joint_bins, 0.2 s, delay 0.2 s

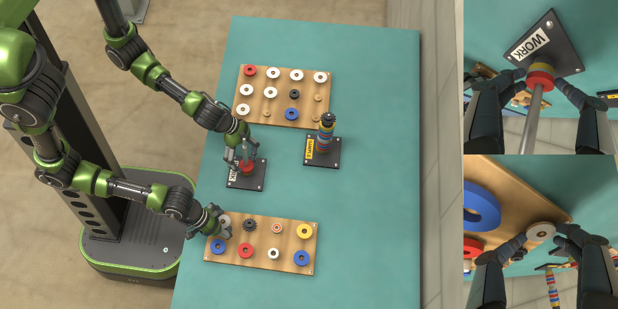R joints 5 -17 100 -7 -42 -125, 453 -204 21, 26 41 -87, -70 70 12, 41, tips 0 -29 145, 12 30 147, -12 27 146. L joints -32 -3 93 -32 -61 -83, 493 -7 50, 25 -40 -88, 70 70 -12, 44, tips 0 31 145, 12 -31 147, -12 -30 146. Torso joints 764. Base. Camera 672 -815 1604, -13 47 -87, 99 16 -6

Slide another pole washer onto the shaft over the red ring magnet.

128 127 134 129 122 127 37 128 129 127 128 124 126 128 125 127 152 123 135 142 137 101 127 128 128 129 128 128 128 128 128 128 128 128 128 128
